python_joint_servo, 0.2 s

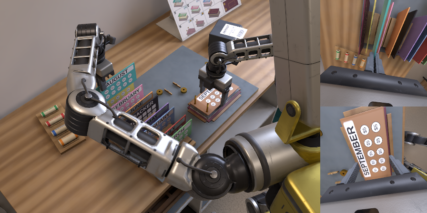R joints 87 15 -99 82 -92 79 -48, 466 -23 55, 0 0 -100, -90 -43 0, 85. L joints 113 45 -117 67 -71 87 -48, 539 357 195, 0 0 -100, -90 -43 0, 3. Torso joints 364. Base. Camera -220 398 956, 61 -19 -77, -35 -94 -5
right.servo_j([1.510, 0.257, -1.731, 1.439, -1.607, 1.385, -0.831])
right.gripper.move(0.085)
left.servo_j([1.967, 0.793, -2.048, 1.162, -1.248, 1.516, -0.837])
left.gripper.move(0.003)
torso.move(0.364)
base.move(0.000, 0.000, 0.000)

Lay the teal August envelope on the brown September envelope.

right.servo_j([1.500, 0.255, -1.737, 1.433, -1.615, 1.375, -0.832])
right.gripper.move(0.075)
left.servo_j([1.967, 0.794, -2.048, 1.165, -1.248, 1.514, -0.836])
left.gripper.move(0.000)
